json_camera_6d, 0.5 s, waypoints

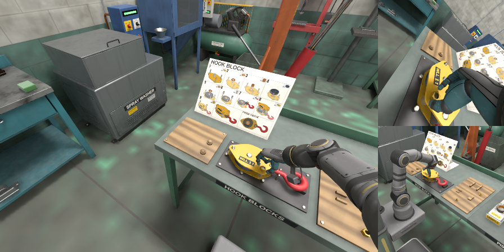R 275 151 591, 0 72 69, -54 -58 61, 16, tips 13 20 104, 12 60 105, 6 36 62. Base. Camera 589, 0 -72 -69
{"arm": {"position": [0.275, 0.151, 0.591], "rotation": [-0.841, 0.373, -0.393, -0.542, -0.580, 0.608], "gripper": 0.016, "thumb": [0.013, 0.020, 0.104], "index": [0.012, 0.060, 0.105], "middle": [0.006, 0.036, 0.062]}, "base": [0.000, 0.000, 0.000]}

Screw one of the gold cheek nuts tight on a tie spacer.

{"arm": {"position": [0.276, 0.152, 0.592], "rotation": [0.313, 0.661, -0.681, -0.950, 0.216, -0.227], "gripper": 0.016, "thumb": [0.013, 0.020, 0.104], "index": [0.013, 0.060, 0.104], "middle": [0.006, 0.037, 0.061]}, "base": [0.000, 0.000, 0.000]}
